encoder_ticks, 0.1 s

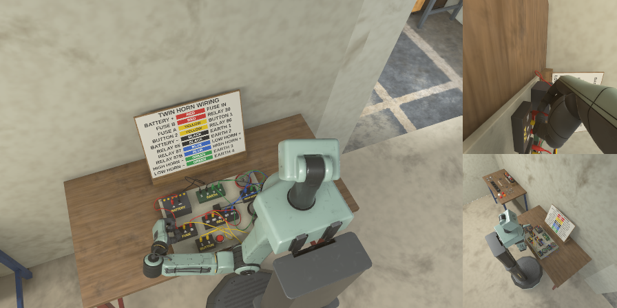R joints -75 6 95 -65 -107 24, 363 278 62, 25 -76 -60, 96 28 5, 0, tips 21 44 129, 24 66 133, 8 54 76, -14 52 67. Torso joints 690. Base. Camera -294 327 1574, 51 -22 -83, -35 -94 3
1196,2115,3124,1307,826,2316,0,21,44,129,24,66,133,8,54,76,-14,52,67,690,0,0,2048

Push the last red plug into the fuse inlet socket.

1196,2114,3115,1311,829,2323,0,26,68,114,30,41,114,8,54,76,-14,52,66,690,0,0,2048
